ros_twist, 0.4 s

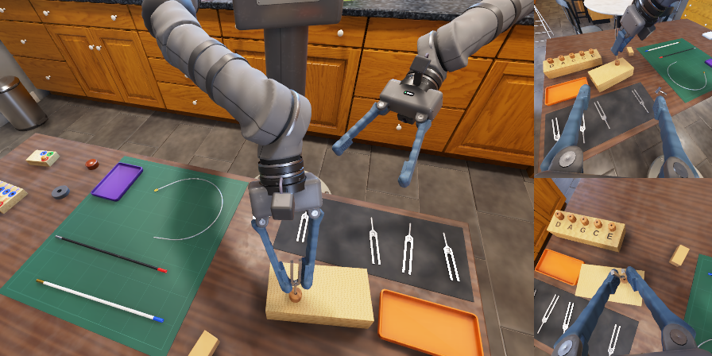R 818 -46 125, 55 8 -83, 14 -99 0, 14. L 625 111 175, 60 -59 -54, -74 -66 -10, 124. Camera 992 -71 557, -67 -2 -74, 3 100 -5

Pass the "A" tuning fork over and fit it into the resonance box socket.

right_twist: {linear: {x: 0.000, y: 0.002, z: -0.018}, angular: {x: -0.01, y: -0.02, z: 0.00}}
right_gripper: {position: 0.000}
left_twist: {linear: {x: 0.000, y: 0.000, z: 0.000}, angular: {x: 0.00, y: 0.00, z: 0.00}}
left_gripper: {position: 0.124}
